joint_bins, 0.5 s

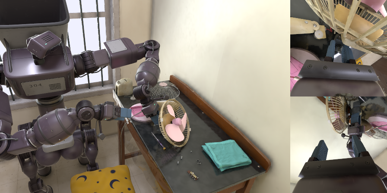R joints 96 14 -52 94 -122 41 -39, 598 310 1002, 8 95 -31, -73 -15 -67, 70. L joints -26 92 39 131 46 -69 103, 536 512 874, 43 39 -81, 77 -63 11, 22. Torso joints 106. Camera 1351 63 1591, -77 35 -53, 39 92 4

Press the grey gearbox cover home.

127 130 129 131 128 129 129 190 136 143 119 119 134 119 155 60 128
